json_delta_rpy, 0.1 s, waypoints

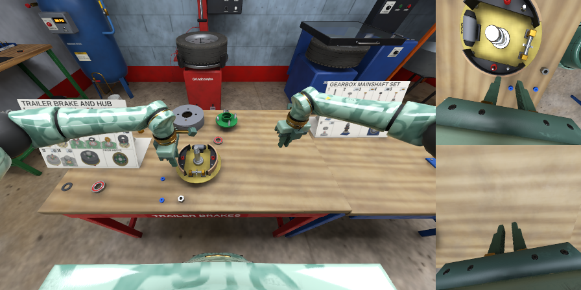R 535 -283 107, 0 0 -100, 16 -99 0, 16. L 451 165 115, 1 0 -100, -100 -2 -1, 32. Base. Head 0 50. Camera 132 0 583, 64 0 -77, 0 -100 0

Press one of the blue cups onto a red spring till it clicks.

{"right": {"position": {"x": 0.4, "y": -0.4, "z": -0.2}, "rotation": {"roll": 0.2, "pitch": 0.3, "yaw": -0.3}}, "left": {"position": {"x": -46.4, "y": 20.1, "z": -11.5}, "rotation": {"roll": 0.4, "pitch": 0.4, "yaw": 0.5}}, "base": {"forward": 0.0, "left": -0.2, "turn_left": 0.1}, "head": {"pan": 0.2, "tilt": -0.3}}
